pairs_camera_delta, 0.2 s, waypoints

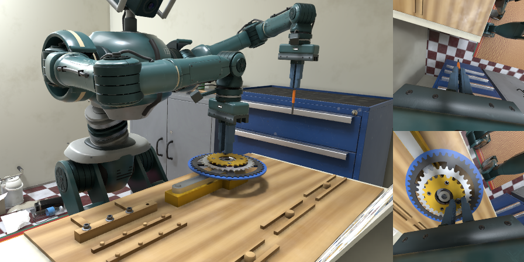R 75 42 853, -3 97 23, -51 -22 83, 14. L 309 -147 1046, -4 97 23, -76 -18 62, 4. Base. Camera 321, 4 -97 -23

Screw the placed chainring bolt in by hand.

R: position x=+1 y=-1 z=+0 rotation rx=-0.2 ry=+6.2 rz=+1.4 | L: position x=+0 y=+0 z=+0 grip=-4 | base forward=+0 left=+0 turn_left=+0.0
